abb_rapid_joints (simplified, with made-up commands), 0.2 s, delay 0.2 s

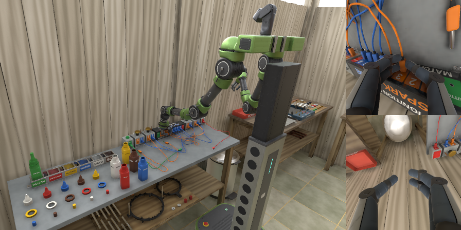R joints 25 12 131 -36 -104 -115, 485 -460 388, 42 -11 -90, 19 98 -3, 23, tips 0 -21 146, 12 19 147, -12 19 147. L joints 2 25 54 -11 -71 -95, 632 193 47, 6 -48 -87, 16 87 -47, 6, tips 0 11 143, 12 -12 146, -12 -12 146. Torso joints 816. Base. Camera -674 1250 902, 71 -60 -38, -63 -78 5
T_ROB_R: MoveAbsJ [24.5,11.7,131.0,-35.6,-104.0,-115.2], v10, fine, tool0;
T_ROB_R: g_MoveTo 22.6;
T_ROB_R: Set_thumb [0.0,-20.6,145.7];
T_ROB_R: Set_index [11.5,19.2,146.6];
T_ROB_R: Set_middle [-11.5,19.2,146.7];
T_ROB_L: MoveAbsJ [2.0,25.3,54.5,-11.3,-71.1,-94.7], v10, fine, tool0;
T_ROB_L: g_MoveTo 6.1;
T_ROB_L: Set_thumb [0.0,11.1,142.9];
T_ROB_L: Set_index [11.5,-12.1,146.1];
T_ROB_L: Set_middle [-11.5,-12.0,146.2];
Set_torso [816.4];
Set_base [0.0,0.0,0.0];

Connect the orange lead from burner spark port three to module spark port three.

T_ROB_R: MoveAbsJ [24.6,11.6,131.2,-35.5,-104.1,-115.2], v10, fine, tool0;
T_ROB_R: g_MoveTo 22.9;
T_ROB_R: Set_thumb [0.0,-20.6,145.6];
T_ROB_R: Set_index [11.5,19.8,146.8];
T_ROB_R: Set_middle [-11.5,19.4,147.0];
T_ROB_L: MoveAbsJ [1.9,25.0,55.0,-11.3,-71.2,-94.6], v10, fine, tool0;
T_ROB_L: g_MoveTo 3.8;
T_ROB_L: Set_thumb [0.0,13.9,143.6];
T_ROB_L: Set_index [11.5,-13.9,145.1];
T_ROB_L: Set_middle [-11.5,-13.9,145.2];
Set_base [-0.2,0.0,0.0];
